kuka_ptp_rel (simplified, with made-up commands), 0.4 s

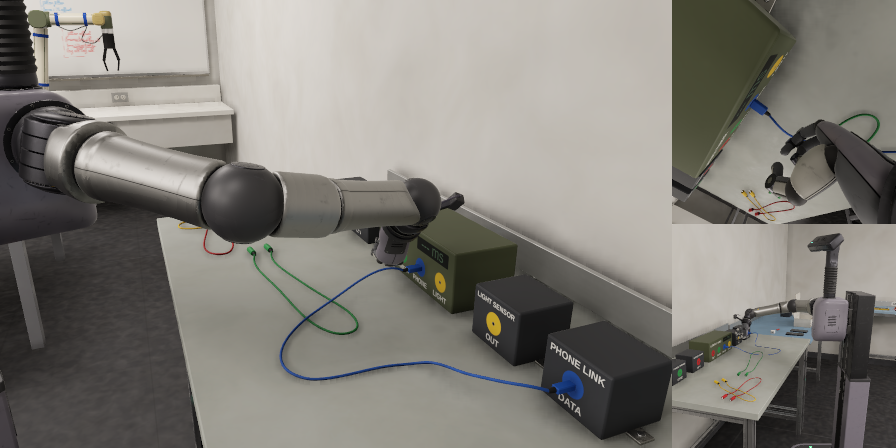R joints 75 70 94 77 133 61 -67, 553 -265 936, 47 88 -12, -17 -5 -98, 6, tips 15 26 91, 15 52 92, 6 36 62, -8 34 55. Torso joints 773. Base. Camera -86 -934 1292, 58 74 -33, 79 -62 -1

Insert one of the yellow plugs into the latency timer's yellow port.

PTP_REL {A1 -0.03, A2 0.26, A3 0.03, A4 0.22, A5 0.08, A6 -0.02, A7 -0.09}
GRIP(6.1)
SET_base({forward 17.0, left 37.6, turn_left 10.45})
